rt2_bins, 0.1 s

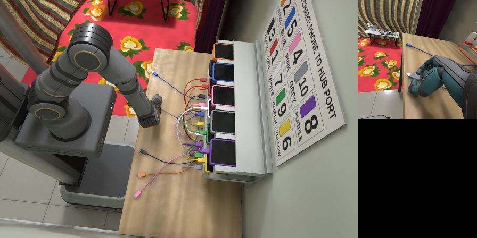R 318 172 -2, -42 28 -86, 53 85 2, 7, tips 16 25 90, 15 52 92, 6 36 62. Base. Camera 459 -325 832, -1 46 -89, 99 10 4

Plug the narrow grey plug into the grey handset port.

0 128 128 129 128 128 128 248 128 128 128 129 126 128 128 128 128 128 128 128
